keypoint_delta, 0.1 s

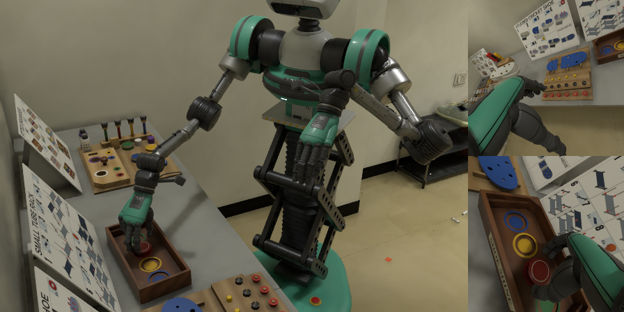R -264 794 1008, -1 100 1, -34 0 -94, 59, tips 15 10 124, 24 84 126, 6 83 126, -10 40 66, -22 39 60. L 178 530 953, 0 100 0, 56 0 83, 96, tips 15 12 123, 21 -106 124, 4 -106 125, -13 -107 122, -28 -104 102. Base. Camera 844, 0 46 89, 100 1 0

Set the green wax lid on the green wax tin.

R499493501502501504499501494t500496500i500504500m501504500r500500499l500500500 L500500500
